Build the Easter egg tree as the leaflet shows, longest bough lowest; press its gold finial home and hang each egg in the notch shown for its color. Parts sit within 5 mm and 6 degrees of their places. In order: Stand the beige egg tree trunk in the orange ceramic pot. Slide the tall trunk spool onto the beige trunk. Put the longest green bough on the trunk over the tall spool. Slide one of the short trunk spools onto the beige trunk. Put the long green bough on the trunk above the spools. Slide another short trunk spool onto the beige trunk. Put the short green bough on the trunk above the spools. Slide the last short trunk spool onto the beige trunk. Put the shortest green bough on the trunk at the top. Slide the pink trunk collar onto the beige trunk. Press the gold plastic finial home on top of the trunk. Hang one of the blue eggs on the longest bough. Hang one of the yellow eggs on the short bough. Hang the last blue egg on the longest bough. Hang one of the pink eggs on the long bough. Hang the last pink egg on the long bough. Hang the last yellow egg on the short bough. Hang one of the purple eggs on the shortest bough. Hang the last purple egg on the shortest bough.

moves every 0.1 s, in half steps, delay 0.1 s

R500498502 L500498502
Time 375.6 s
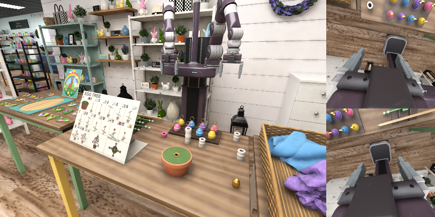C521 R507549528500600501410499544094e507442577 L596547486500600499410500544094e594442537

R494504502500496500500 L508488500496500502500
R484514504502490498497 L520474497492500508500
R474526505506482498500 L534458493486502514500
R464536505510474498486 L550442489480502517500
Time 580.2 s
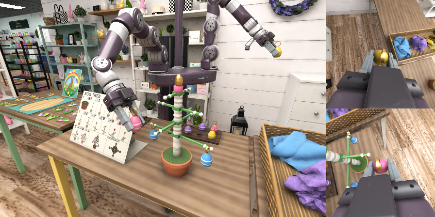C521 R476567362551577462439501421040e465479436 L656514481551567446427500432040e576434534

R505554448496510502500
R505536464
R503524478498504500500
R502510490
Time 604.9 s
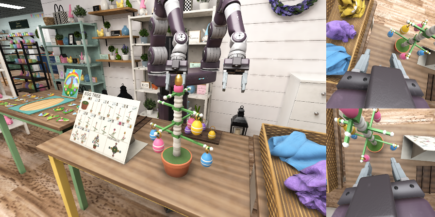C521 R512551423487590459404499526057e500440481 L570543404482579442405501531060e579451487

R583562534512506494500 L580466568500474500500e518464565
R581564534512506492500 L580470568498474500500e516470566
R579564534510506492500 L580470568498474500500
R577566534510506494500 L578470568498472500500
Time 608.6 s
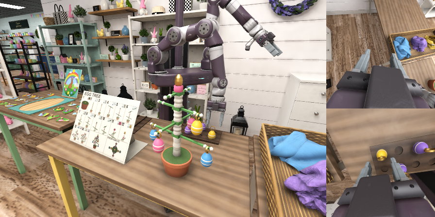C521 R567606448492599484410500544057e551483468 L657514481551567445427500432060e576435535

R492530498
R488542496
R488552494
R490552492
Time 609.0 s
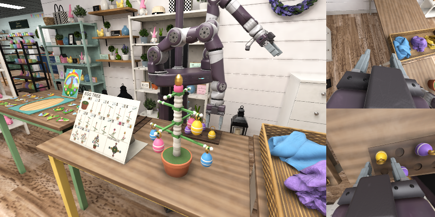C521 R565612447492599485410500544057e552489467 L657514481551567445427500432060e576435535

R492544494
R496532496
R498522498
R498512498
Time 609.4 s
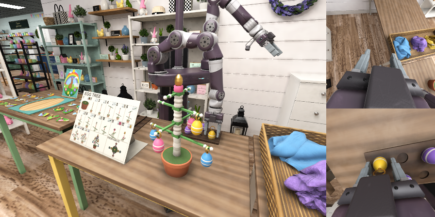C521 R564623446492599485410500544057e553499464 L657514481551567445427500432060e576435535

R496508498
hold
hold
hold
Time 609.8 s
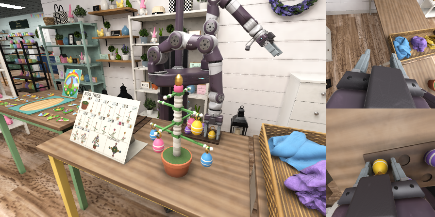C521 R564625445492599485410500544057e553501464 L657514481551567445427500432060e576435535

R500498502500502500460
R498498500500502500460
R498498500500500500460
R498498500500500500490
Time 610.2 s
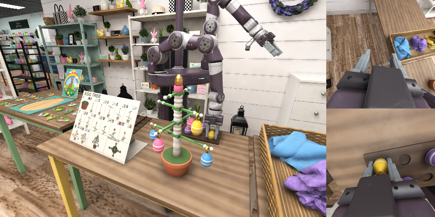C521 R564625445492599485410500544039e553501464 L657514481551567445427500432060e576435535

R498496502500500500490
R498478502500500500490
R496456500
R492436500500498500500
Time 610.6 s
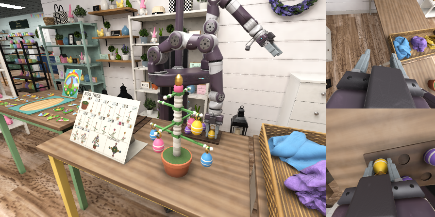C521 R564623445492599485410500544038e553499464 L657515481551567445427500432060e576435535

R486422498500496500500
R474430493500492500500
R460446487498488502500
R441458478498480504500
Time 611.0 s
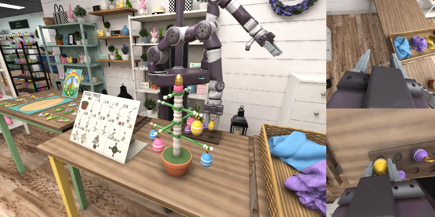C521 R562608444494599484409501541038e548484465 L657514481551567445427500432060e576435535

R425460472498474504500
R415458468498470502500
R411458466496468502500
R407458466496468502500
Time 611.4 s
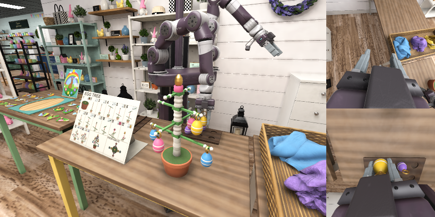C521 R547599438496598482403500523038e536475462 L657515481551567445427500432060e576435535

R407458466496468502500
R407460466496468502500
R407460468496468500500
R407462468496468500500
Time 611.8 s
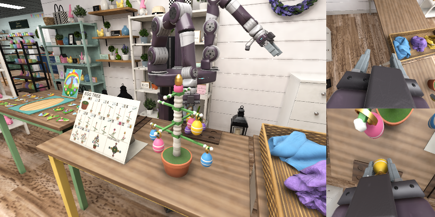C521 R527590431501598479400501498038e515467461 L657514481551567445427500432060e576435534

R407462468498468500500
R407462468498468502500
R409462466496468502500
R411462462498468500500e438472484
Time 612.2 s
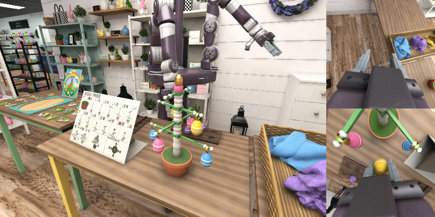C521 R507581424509597478404502473038e497460462 L656514481551567445427500432060e576435534

R415460458500468502500e443470470 Le504496498
R419458450500468502500
R423458444502468504500
R430456440504468506500
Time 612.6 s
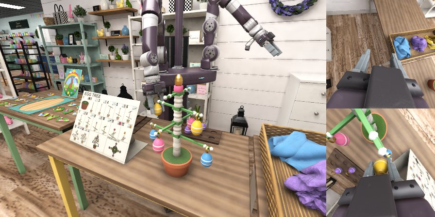C521 R489572414515597480414503450038e484455459 L656514481551567445427500432060e576434534

R438454436504468506500
R450458439504472506500
R461464445502478506500
R475474459502484506500
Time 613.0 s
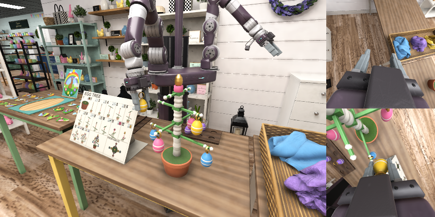C521 R475562401515598487428502431038e477455454 L656514481551567445427500432060e576434534

R487482474500490504500
R494490488
R498494498500498500500
hold
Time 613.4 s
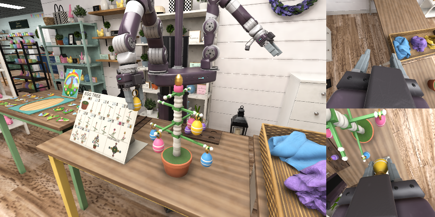C521 R471559394513598489434501425038e476456452 L656514481551567445427500432060e576434534

hold
hold
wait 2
R502498504
hold
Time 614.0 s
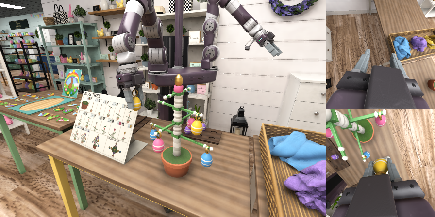C521 R471558394514599490434501425038e476457451 L656514481551567446427500432060e576434534

R502498502
hold
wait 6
R514508514
R529518529
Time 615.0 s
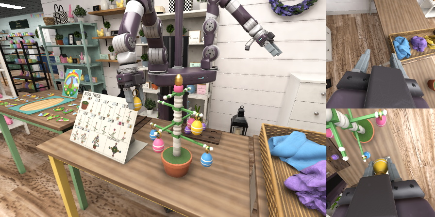C521 R472558394514599490434501425038e476456451 L656514481551567446427500432060e576434534

R539524535
R545528541
R547528543
R545528541
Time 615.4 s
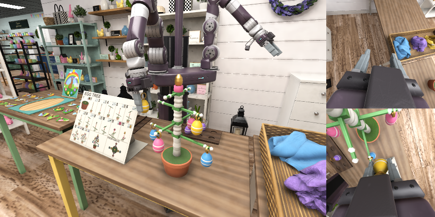C521 R480564401513599489434501425038e480455453 L656514481551567446427500432060e576434534

R541524529500500498500
R536516513
R532508495
R530504483
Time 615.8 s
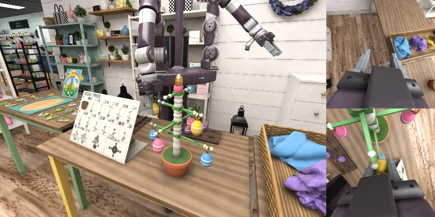C521 R489570407514598489434501425038e485456453 L656514481551567446427500432060e576434534

R527504481
R518508486
R508514494
R502516500
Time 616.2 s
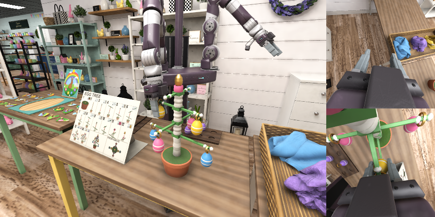C521 R495571403514598490434501425038e488458450 L656514481551567446427500432060e576434534

R500510502
hold
hold
hold
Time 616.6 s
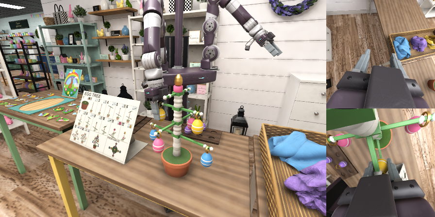C521 R495574403514598489434501425038e488460449 L656514481551567446427500432060e576434534

hold
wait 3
R502498500
R502498498500500500522
hold
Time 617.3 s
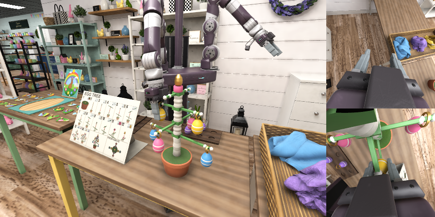C521 R495574403514598489434501425039e488460449 L656514481551567446427500432060e576434534

hold
hold
R500496502
R494480508
R486464514
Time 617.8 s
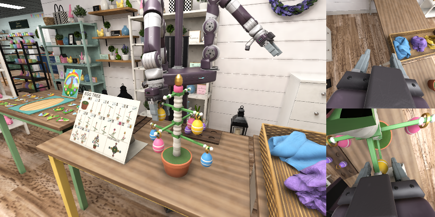C521 R495573403514598490434501425060e488460448 L656514481551567446427500432060e576434534

R477450519
R475444525500502500500
R481456526500508498500
R485474524500512498500
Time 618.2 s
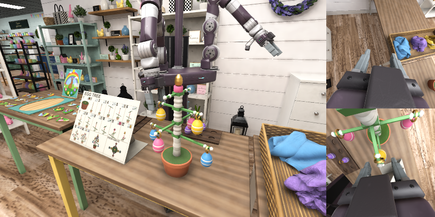C521 R491563407514598489433501426060e486453456 L656514481551567446427500432060e576434534

R489494526500520496500
R495506528498526494500
R499512530498528494500
R505512532500528496497
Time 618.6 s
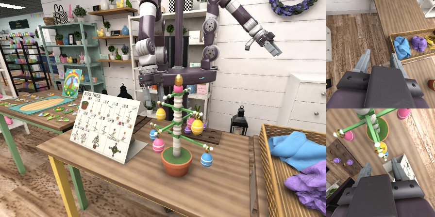C521 R489562413516598485422503438060e485450462 L656514481551567446427500432060e576434534

R519516535500528498500
R535522537500532500500
R549526537500534500500
R557528542500534502500
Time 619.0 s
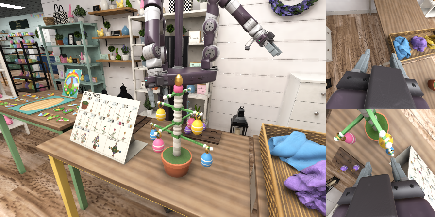C521 R495567420512597481409503458057e487449464 L656514481551567446427500432060e576434534

R563530546502534502500
R567534548504534502500
R565538550504534504500
R565542552504534502500
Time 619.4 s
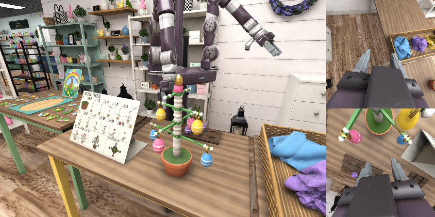C521 R509574430504598480401501484057e499451463 L656514481551567446427500432060e576434534

R561546556502534500500
R554550561502534500500
R548554565502534500500
R544558567502532498500
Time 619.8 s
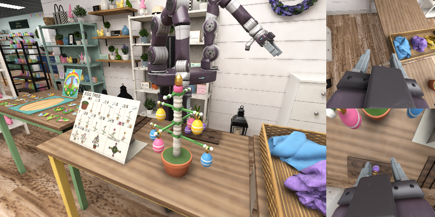C521 R521585443496598481401498511057e514459463 L657514481551567446427500432060e576434534

R542562569502530496500
R540564567502528496500
R534556559502524494500e531556543
R529546551502520494500e519546541
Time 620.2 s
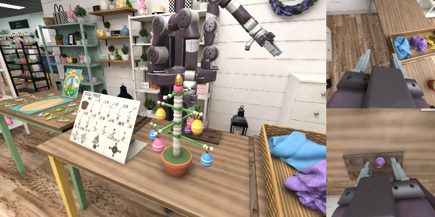C521 R530599457492598483406498534057e528472470 L657514481551567446427500432060e576434534

R523534537502514494500
R515522522502508496500
R508510510
hold
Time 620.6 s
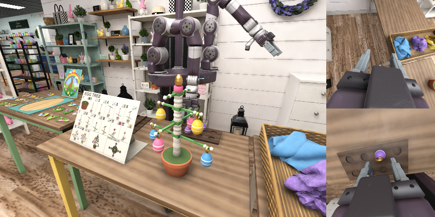C521 R534606464492598484410499543057e532480477 L657514481551567445427500432060e575435535

R502498500500500498500
hold
hold
hold
hold
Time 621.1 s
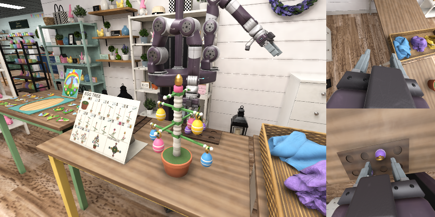C521 R534606464493598484410500543057e532480477 L657514481551567445427500432060e576435535

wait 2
R496512498
R494528494500502500500
R494542490
R492550490
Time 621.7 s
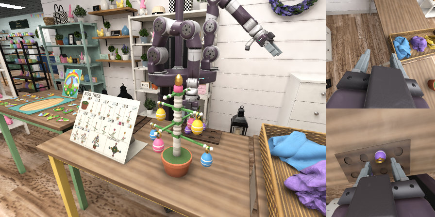C521 R534611463492598484410500544057e532484476 L657514481551567445427500432060e576435535

R494550490
R494544492
R496532494
R498520496
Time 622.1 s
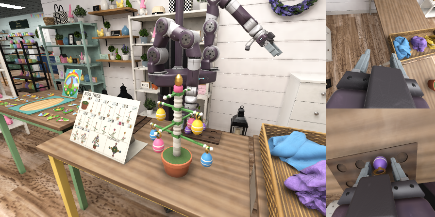C521 R533622461492598484410500544057e532495474 L657514481551567445427500432060e576435535

R498512498
R498508500
R498504500
hold
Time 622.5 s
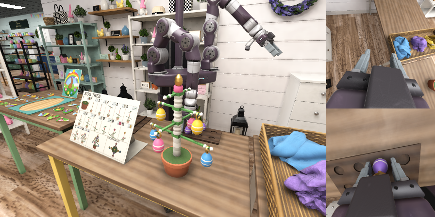C521 R532625461492598484410500544057e532498474 L657514481551567445427500432060e576435535

hold
R500498500500502500460
R500498500500502500460
R498500500500500500460
R498500502500500500490
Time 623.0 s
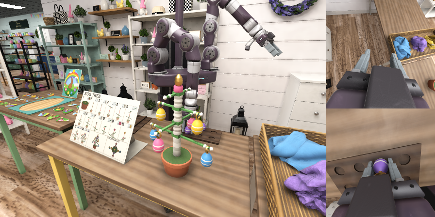C521 R533625460492598484410500545039e532498473 L657514481551567445427500432060e576435535

R498496502500500500490
R498478500500500500490
R498454500
R496428496502500498500
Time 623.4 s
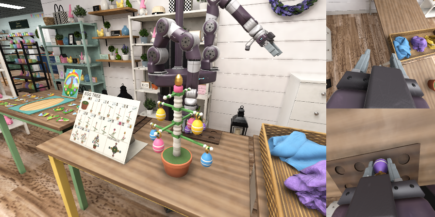C521 R533623460492598484410500544038e532497474 L657514481551567445427500432060e576435535

R492412492506500496500
R486418484510502490500
R483434474514504486500
R481440465518504484500
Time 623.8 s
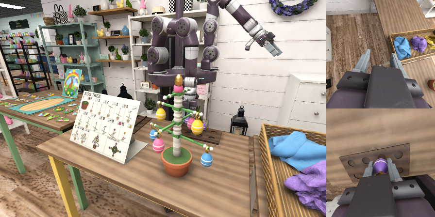C521 R532605458497599488411503545038e525479472 L657514481551567445427500432060e576435535

R477436459520504483500
R473428451518506482500
R471420445514510484500
R469416447510510492500
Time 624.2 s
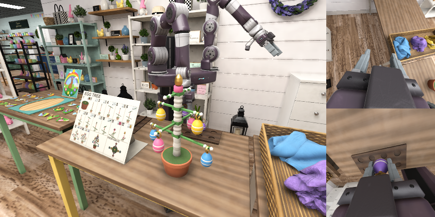C521 R527590449511599502413509549038e513465462 L657514481551567445427500432060e576435535

R469414449504510500500
R469414449498512506500
R469410449492512512500
R469410451488514518500
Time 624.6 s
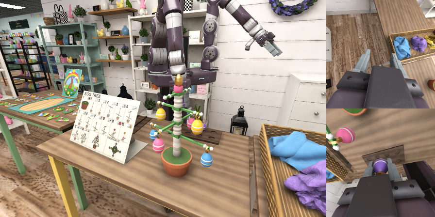C521 R521571438514599504418510556038e503450461 L657514481551567445427500432060e576435535

R471410451483514524500
R475418455483514526500
R481430461485512524500
R487450472490508518500
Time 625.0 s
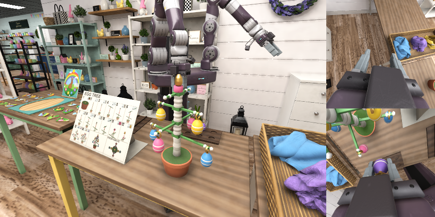C521 R515552427499600492423504563038e500442474 L656514481551567445427500432060e576435535

R490470484492506512500
R494484492
hold
hold
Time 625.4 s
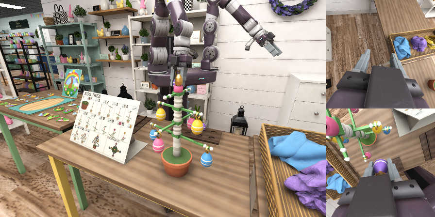C521 R513545423489598486425501567038e500440477 L657514481551567445427500432060e575435535

hold
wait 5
R510510488
R523520475
R531528463
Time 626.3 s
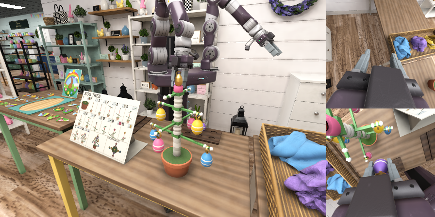C521 R514546421489599487425501567038e500441476 L656514481551567445427500432060e576435535

R537532457
R539532457498500500500
R535532457
R525526461
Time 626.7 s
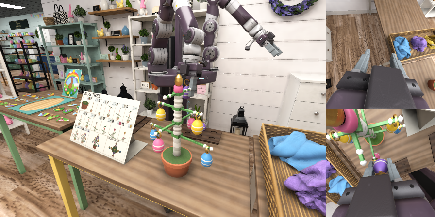C521 R522553411489598487426500567038e507447465 L657514481551567446427500432060e575435535

R513518466
R497510470
R483504472
R477500473
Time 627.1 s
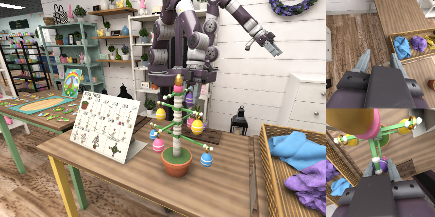C521 R524557403489598487426501567038e510452458 L657514481551567445427500432060e575435535

R479502479
R486510490
R496514498
R498508502
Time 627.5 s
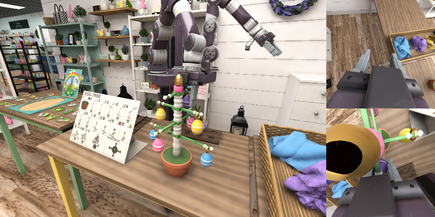C521 R521559399489598486426501567038e508454455 L656514481551567445427500432060e576435535

hold
R498498502
hold
hold
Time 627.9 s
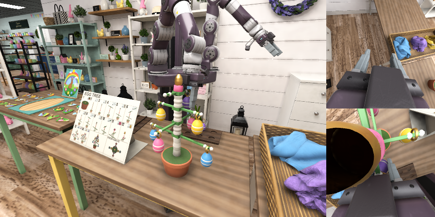C521 R521560400489598486426501567038e509455454 L657514481551567446427500432060e576435535

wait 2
R498498500
hold
R498498502
hold
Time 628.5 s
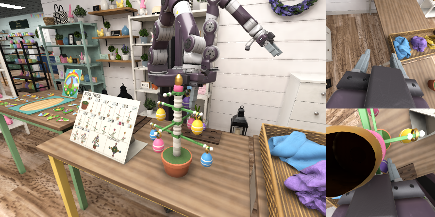C521 R521560399489598486426501567038e509455454 L657514481551567446427500432060e576435535

hold
hold
hold
hold
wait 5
